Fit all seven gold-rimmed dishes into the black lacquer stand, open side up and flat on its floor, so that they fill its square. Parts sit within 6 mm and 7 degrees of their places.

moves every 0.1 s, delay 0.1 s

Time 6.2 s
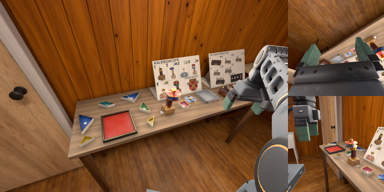C539 R593586336500600500401500514094e553546262 E510538

hold
B504500504
B513500514
B527501529
B540502543
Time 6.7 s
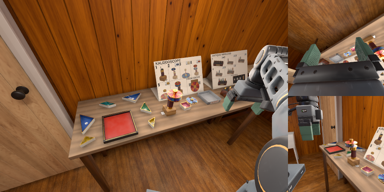C538 R593586336500600501401500514094e553546261 E510538

R499501502 B550502553
B556503559
B561504564
B563504566
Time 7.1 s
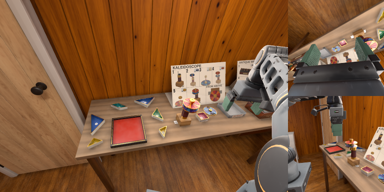C538 R593586336500600501401500514094e553546258 E510538

B561503561
B555503556
B548502550
B538502539
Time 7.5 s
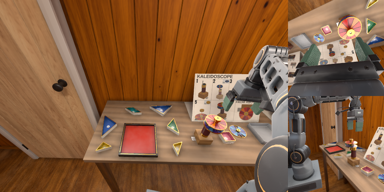C539 R593586336500600500401500514094e553546259 E510538

B525501525
B511501511
R501499498
hold
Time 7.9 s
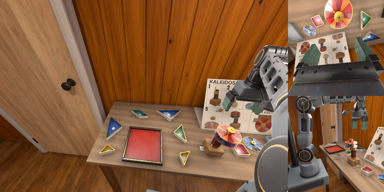C539 R593586336500600500401500514094e553546262 E510538

hold
hold
B500500500 E498505
E488526
E476552
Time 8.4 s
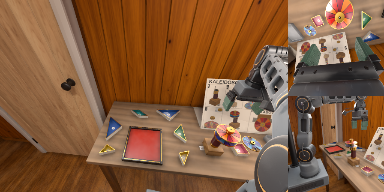C539 R593586336500600500401500514094e553546262 E510538

E468571
E469569
E479547
hold
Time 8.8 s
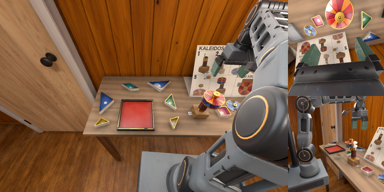C553 R581581347500600500400500503094e549541269 E503552

hold
hold
hold
hold
hold
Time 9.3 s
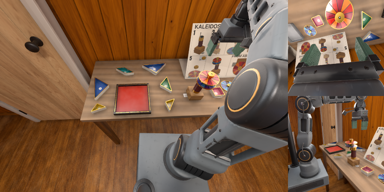C558 R576580351500600500400500499094e547539271 E501557

R496503504500499500460
R490507509500499500460
R481514516499498500460
R473521520500496500500
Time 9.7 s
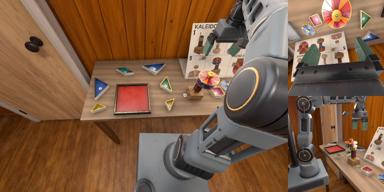C558 R573582353500600500400500498092e547539272 E501557

R465530522500495500460
R461537520500495500460
R461543516500495500460
R463546510501495500460
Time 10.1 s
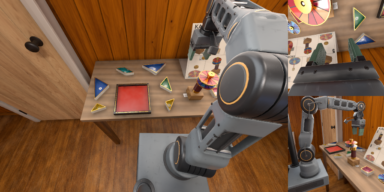C558 R558596362500600500400500491056e547540277 E501557

R465549505501496500463
R467551502500497501500
R472551499500497501500
R478547497500497500500
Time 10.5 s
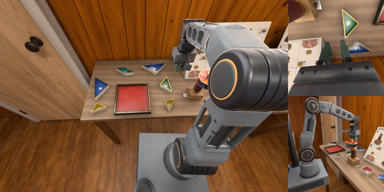C558 R543617363500600500401500486020e544541282 E501557

R485538497
R491528499
R496518499
R498510499
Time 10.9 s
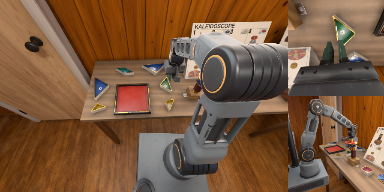C558 R537632362501600500401500484015e543543287 E501557

hold
hold
hold
hold
R500505499
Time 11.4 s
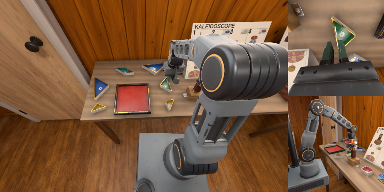C558 R537634362500600500401500484015e542543288 E501557

R500510498
R499513498
R499513498
R499513498500501500500
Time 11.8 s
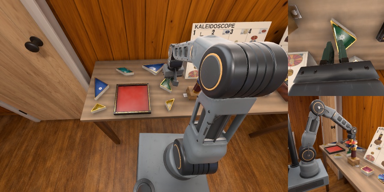C558 R536638361500600500401500484015e542543289 E501557

R500513499
R500510500
R500506500
R500503500
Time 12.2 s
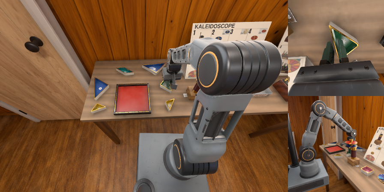C558 R536643361500600500401500485015e542544291 E501557

hold
hold
R500500500501500500485
hold
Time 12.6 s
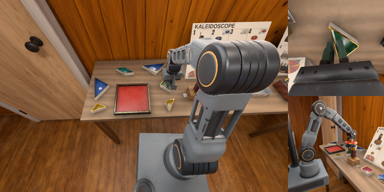C558 R536643361500600500401500485015e542544292 E501557

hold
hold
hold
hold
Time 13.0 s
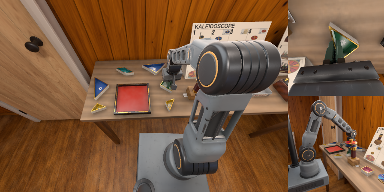C558 R536643361500600500401500485004e542544291 E501557

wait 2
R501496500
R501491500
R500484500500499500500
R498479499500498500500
